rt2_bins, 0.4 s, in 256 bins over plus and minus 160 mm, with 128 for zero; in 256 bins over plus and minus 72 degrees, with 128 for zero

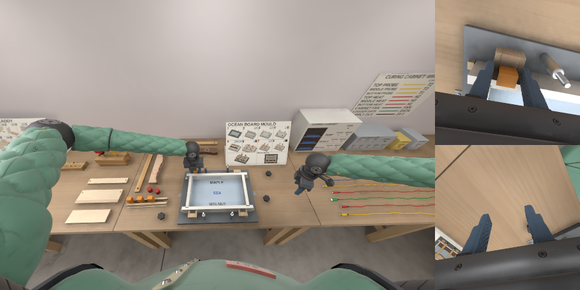R 502 -414 140, 0 0 -100, -93 36 0, 51. L 646 132 68, 0 0 -100, 2 -100 0, 40. Base. Head 0 46. Camera 144 -4 831, 69 0 -72, 0 -100 0

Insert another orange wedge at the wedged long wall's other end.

0 128 128 128 128 128 128 136 128 128 131 128 128 128 163 128 128 128 128 128
